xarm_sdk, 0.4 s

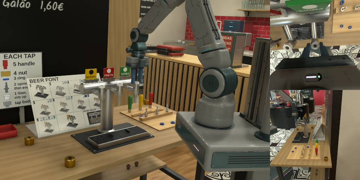R 310 -372 287, 0 1 -100, -86 -50 0, 32. Base. Camera 531 971 581, -15 -96 -24, -99 14 6
arm.set_servo_cartesian([309.6, -372.5, 287.1, -179.8, 0.3, -59.7])
arm.set_gripper_position(249)
base.move(0.0, 0.0, 0.0)

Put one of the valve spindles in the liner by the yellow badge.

arm.set_servo_cartesian([308.9, -374.4, 297.8, -179.9, 0.3, -59.7])
arm.set_gripper_position(295)
